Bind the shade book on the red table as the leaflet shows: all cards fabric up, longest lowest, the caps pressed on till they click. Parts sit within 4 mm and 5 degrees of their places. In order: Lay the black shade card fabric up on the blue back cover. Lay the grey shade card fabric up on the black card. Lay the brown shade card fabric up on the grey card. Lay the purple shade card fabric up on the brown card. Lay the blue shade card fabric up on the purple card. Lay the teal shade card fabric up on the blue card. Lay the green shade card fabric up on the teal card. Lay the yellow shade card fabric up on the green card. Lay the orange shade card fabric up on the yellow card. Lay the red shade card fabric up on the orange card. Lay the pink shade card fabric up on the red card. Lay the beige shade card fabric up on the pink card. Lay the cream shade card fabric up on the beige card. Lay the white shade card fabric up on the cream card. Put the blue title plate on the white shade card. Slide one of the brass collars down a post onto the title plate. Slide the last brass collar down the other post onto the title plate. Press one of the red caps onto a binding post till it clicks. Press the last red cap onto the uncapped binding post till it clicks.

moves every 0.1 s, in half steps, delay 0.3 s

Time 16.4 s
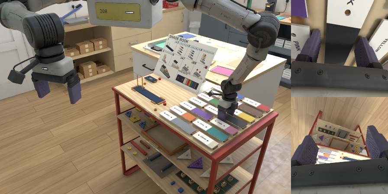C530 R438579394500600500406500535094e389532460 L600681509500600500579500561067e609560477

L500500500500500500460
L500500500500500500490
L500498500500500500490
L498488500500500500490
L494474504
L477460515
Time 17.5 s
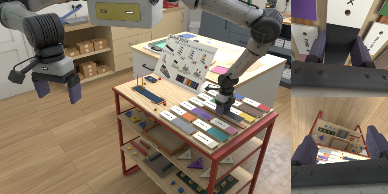C530 R438579394500600500406500535094e389532460 L593672513501600500579500561049e611555477

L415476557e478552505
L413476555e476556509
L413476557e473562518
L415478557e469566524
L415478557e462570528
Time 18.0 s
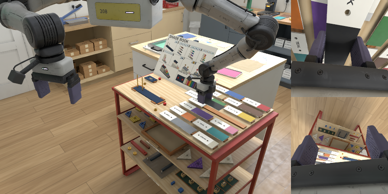C530 R438579394500600500406500535094e389532460 L572665527500600500579500561049e607564478

L413478557e456574535
L413480557e452574541
L413482557e447574547
L413482557e441572551
L413484557e435568558
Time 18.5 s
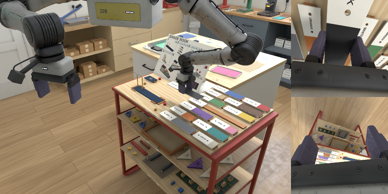C530 R438579394500600500406500535094e389532460 L546658544500600500579500561049e595587487

L413486559e431562562
L411490557e428556564
L413496557e426548564
L415498557e426542564
L423502552e429532558
